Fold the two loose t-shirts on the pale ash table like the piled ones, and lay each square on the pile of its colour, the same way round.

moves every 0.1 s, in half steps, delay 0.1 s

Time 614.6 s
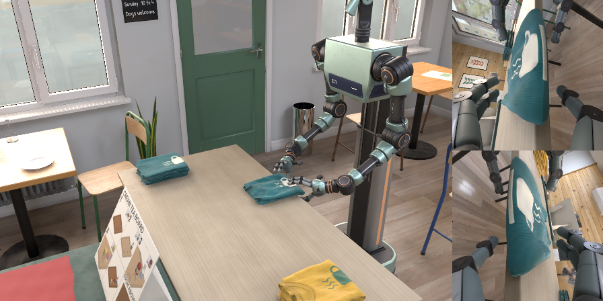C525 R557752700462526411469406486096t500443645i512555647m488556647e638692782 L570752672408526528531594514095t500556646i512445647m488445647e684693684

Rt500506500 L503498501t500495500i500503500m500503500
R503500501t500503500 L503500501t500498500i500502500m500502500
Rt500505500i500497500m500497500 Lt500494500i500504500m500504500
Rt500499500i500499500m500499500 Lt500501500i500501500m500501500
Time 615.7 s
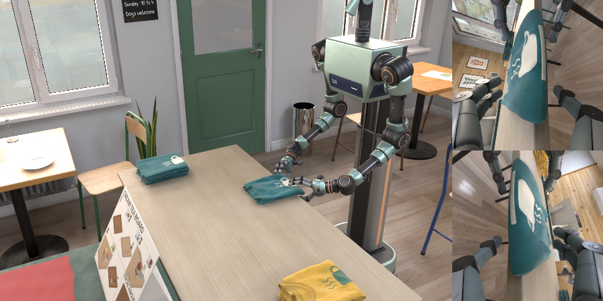C525 R558753700462526411469406486084t500449646i512550647m488550646e638692782 L570753672408526528531594514085t500551646i512450646m488449647e684693684

Rt500506500i500495500m500493500 L501500502t500494500i500506501m500506500
R501500502t500503500i500498500m500498500 Lt500497500i500502500m500502500
Rt500508500i500495500m500495500 Lt500493500i500505500m500504500
Rt500498500i500501500m500502500 Lt500502500i500499500m500499500
Rt500498500 Lt500502500
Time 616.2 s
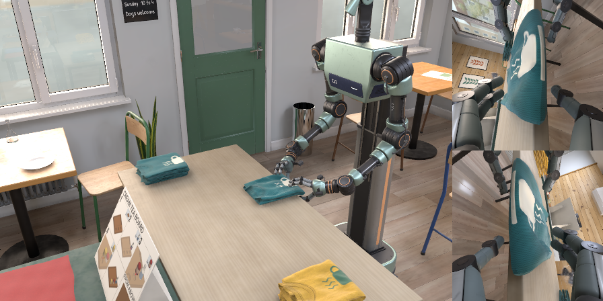C525 R558753700462526411469406486074t500454646i512546647m488546646e638692782 L570753673408526528531594514075t500546646i512454647m488454647e684693684

Rt500498500i500499500m500499500 L503498501t500502500i500501500m500501500
R503500501t500504500i500495500m500495500 Lt500497500i500505500m500505500
Rt500502500i500499500m500498500 L503500501t500499500i500501500m500501500
Rt500510500i500493500m500493500 L503500501t500490499i500506500m500507500
R503500501t500501500i500499500m500499500 L503500501t500498500i500501500m500501500
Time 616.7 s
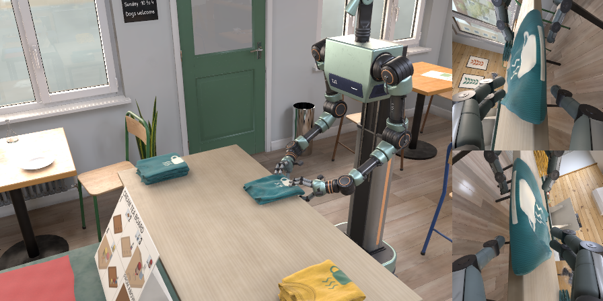C525 R558753700462526411469406486072t500455646i512544647m488544646e638692782 L571753673408526528531594514074t500546646i512456647m488456647e684693684

Rt500506500i500495500m500495500 Lt500495500i500505500m500505500
Rt500499500i500499500m500499500 Lt500491499i500510499m500510499
R503498501 Lt500499500i500501500m500501500
Rt500501500i500499500m500499500 L503498501t500499500i500501500m500501500
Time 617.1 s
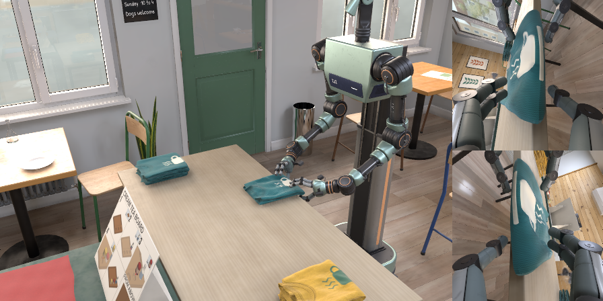C525 R558753700462526411469406486064t500459646i512541647m488540647e638692782 L571753673408526528531594514062t500540645i512461647m488461646e684693684

R504498503t500507499i500495499m500495499 L504498503
R504496503t500501500i500499500m500499500 L504498503t500496500i500503500m500503500
R504496503t500509499i500493500m500492500 L504496503t500491499i500507499m500507499
R504496503t500503500i500497500m500497500 L504496503t500499500i500501500m500501500
